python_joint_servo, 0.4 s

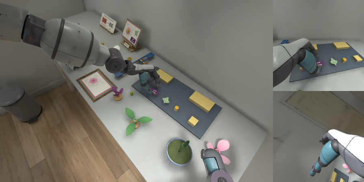R joints 66 24 -47 131 -18 -75 143, 705 38 1286, 70 71 7, 71 -71 2, 119, tips 21 -14 152, 30 130 154, 6 130 155. L joints -55 121 42 81 112 -6 41, 845 465 906, 21 -53 -82, -93 -38 0, 20, tips 21 -30 153, 23 -86 155, 9 -54 93. Torso joints 486. Camera 557 100 1473, 28 54 -79, 89 -45 1
right.servo_j([1.148, 0.418, -0.827, 2.281, -0.315, -1.304, 2.492])
right.gripper.move(0.119)
right.move_thumb(0.021, -0.014, 0.152)
right.move_index(0.030, 0.130, 0.154)
right.move_middle(0.006, 0.130, 0.155)
left.servo_j([-0.967, 2.105, 0.732, 1.412, 1.953, -0.102, 0.722])
left.gripper.move(0.020)
left.move_thumb(0.021, -0.030, 0.153)
left.move_index(0.023, -0.086, 0.155)
left.move_middle(0.009, -0.054, 0.093)
torso.move(0.486)

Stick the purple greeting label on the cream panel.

left.servo_j([-1.021, 2.107, 0.769, 1.393, 1.959, -0.089, 0.701])
